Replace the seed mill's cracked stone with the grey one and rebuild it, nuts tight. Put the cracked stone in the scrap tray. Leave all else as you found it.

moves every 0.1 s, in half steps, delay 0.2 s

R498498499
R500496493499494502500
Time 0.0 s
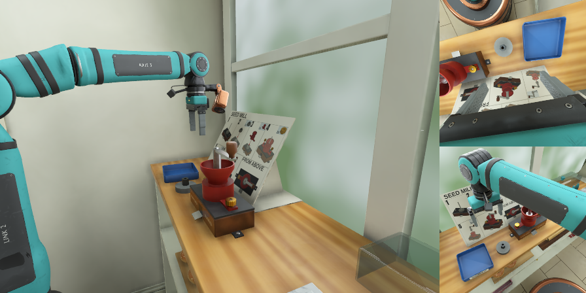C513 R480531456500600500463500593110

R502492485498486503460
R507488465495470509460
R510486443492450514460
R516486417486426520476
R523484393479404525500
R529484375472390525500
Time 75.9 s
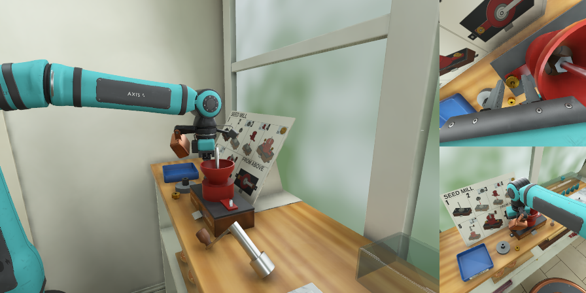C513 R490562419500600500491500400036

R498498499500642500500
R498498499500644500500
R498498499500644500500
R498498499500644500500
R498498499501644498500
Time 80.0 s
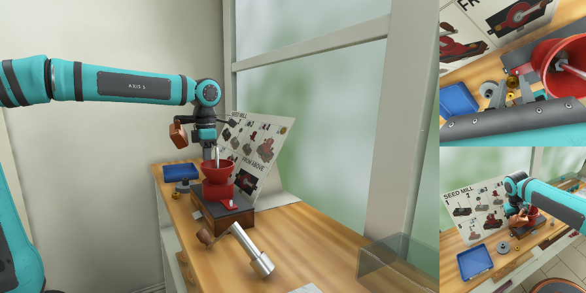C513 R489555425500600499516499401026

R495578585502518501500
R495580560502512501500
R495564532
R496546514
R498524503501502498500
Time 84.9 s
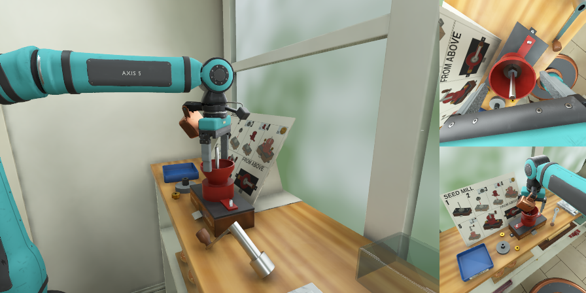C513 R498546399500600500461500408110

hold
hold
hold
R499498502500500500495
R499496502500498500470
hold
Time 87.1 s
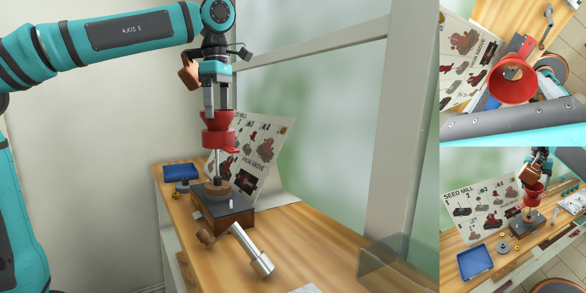C513 R501508397500600500462500408093

R595556424
R596580422
R593594424
R587606430
R578614437
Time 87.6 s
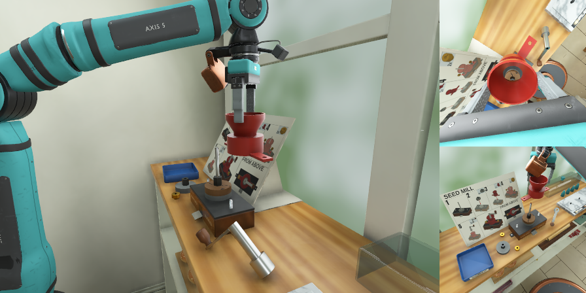C513 R520517383500600501462500408093

R566624446
R551626456
R533618471
R517602482
R507576492
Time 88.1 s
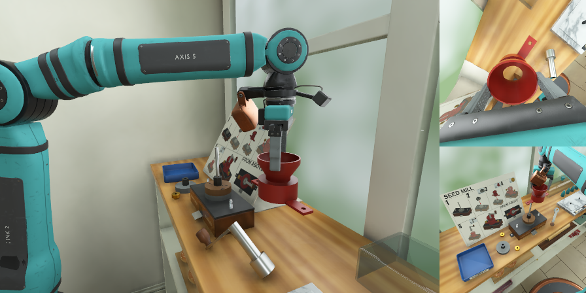C513 R535542371500600500462500408093

R501550498
R499524502
R497508501
hold
hold
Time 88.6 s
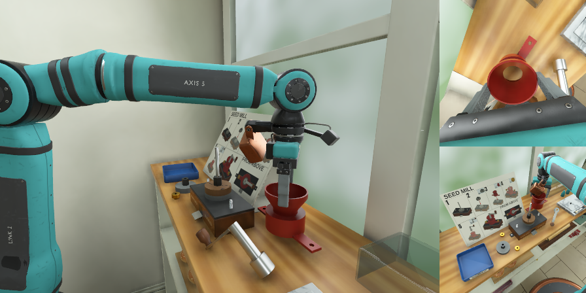C513 R537556370500600500462500408093

hold
hold
hold
R496492502
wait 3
R498506503
R498520503
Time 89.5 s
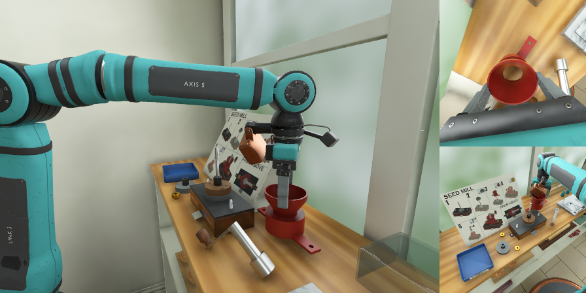C513 R537556370500600500462500408093

R497526501
R497524501
R497512501
hold
hold
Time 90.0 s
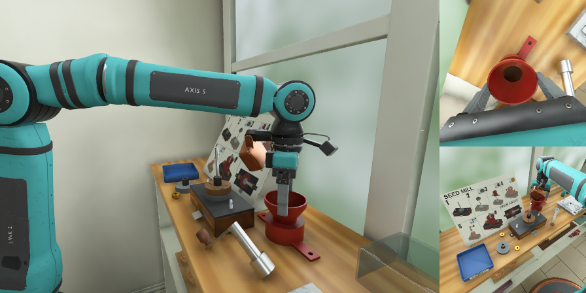C513 R537561370500600500462500408093

hold
hold
hold
R497500501
hold
hold
hold
R497494501
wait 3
R497498501500500500517
hold
hold
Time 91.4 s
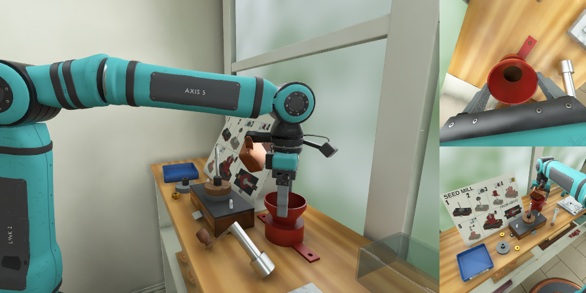C513 R537561370500600500462500408093

hold
R499494502
R498482499
R496460502499502497500
R489426507
R475400520497504494460
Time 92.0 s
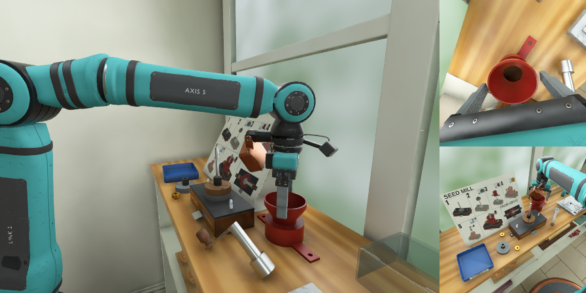C513 R537560370500600500462500408110

R450392538492508486460
R424404560490512478460
R400428576485516470471
R386456589484518468500
R378480594481520466500
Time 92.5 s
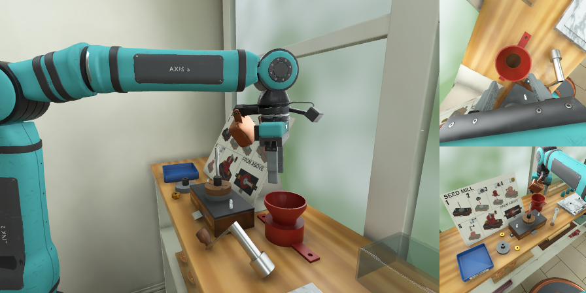C513 R529542377508600496457500410047

R378498594481520466500
R381514588481520466500
R395530578481518468500
R417548558483514474500
R448562537486512480500
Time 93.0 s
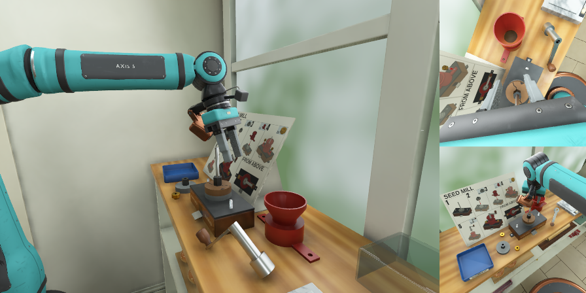C513 R504540395530593479444499417046

R482574511
R506574494497504494500
R514560485
R513540486
R506520490
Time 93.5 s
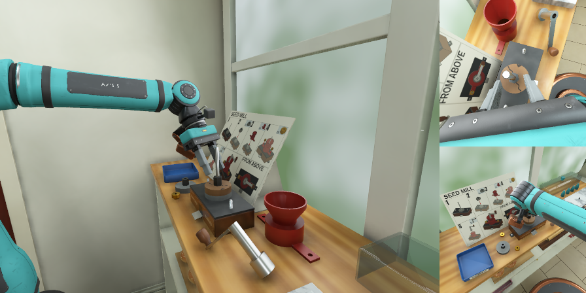C513 R497553400539587469438500421046

hold
hold
hold
hold
hold
hold
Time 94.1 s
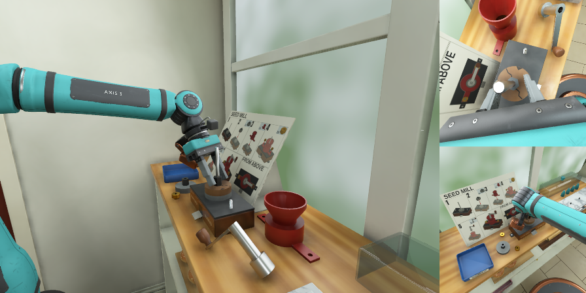C513 R499557399539587469439500421046

R498496499
hold
hold
hold
R498498499500500500464
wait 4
R498486499
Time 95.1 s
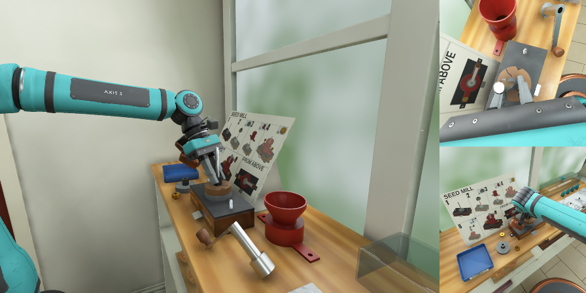C513 R499557399539587469439500421022

R498470499
R498438499
R498408499
R498382499
R498368499
R498364499
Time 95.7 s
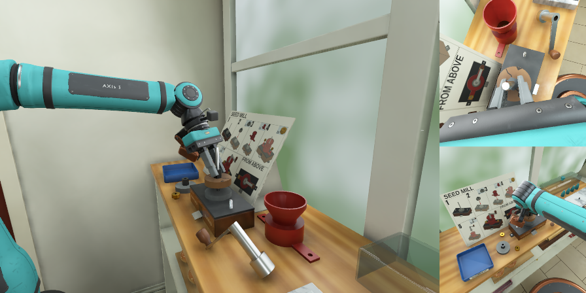C513 R499547399539587470439500421022

R497364501
R491376516498502499500
R480392535498504499500
R465424568500508500500
R449458595500512500500
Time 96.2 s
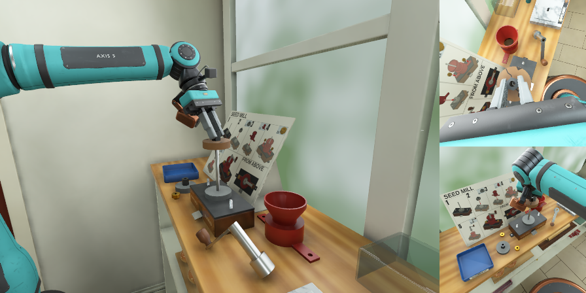C513 R498521400539587469438500421022

R439494617500516500500
R432524629500516500500
R430546633500516500500
R430560633500516500500
R431570631500516500500
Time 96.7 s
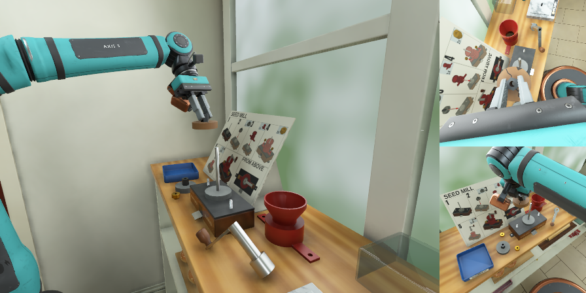C513 R487516421536587465431500427022

R432576629502516501500
R431580626502516501500
R432582625502516501500
R435584624500516500500
R436588622500516500500
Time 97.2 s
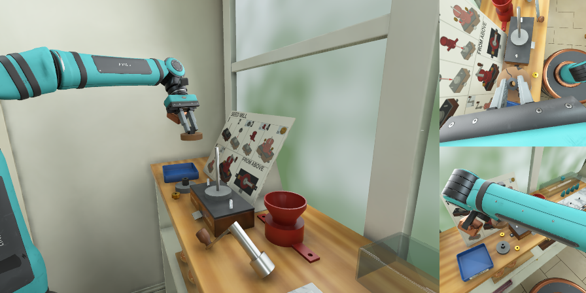C513 R474531448532587462423500436022

R436592618500514500500
R440596611502514501500
R449596591502512501500
R460592569502510501500
R475574543
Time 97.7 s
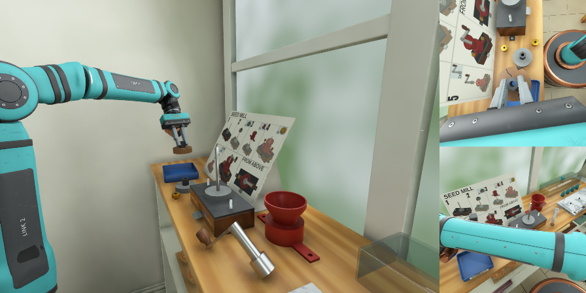C513 R461549473528586458417500444022

R485554521
R494532506
hold
hold
hold
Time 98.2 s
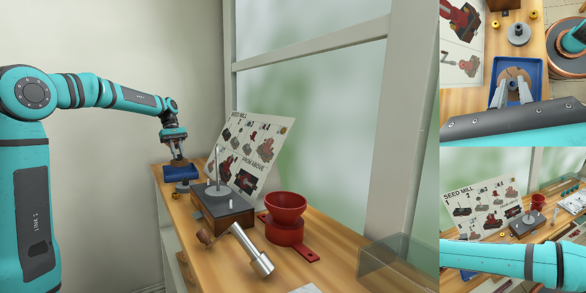C513 R457562480526587458415500447022

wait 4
R498496496
hold
hold
R499496497
hold
hold
R499508497
R499524497
R499540497
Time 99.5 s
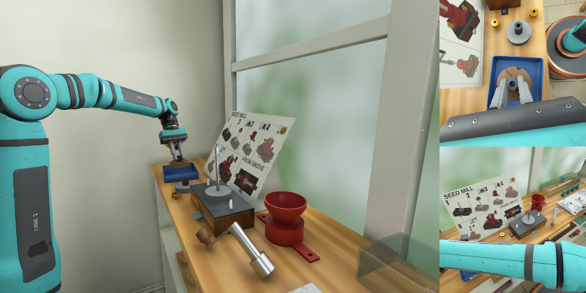C513 R457563480526587458415500447022

R498550499
R498544499
R498532499
R499516497
hold
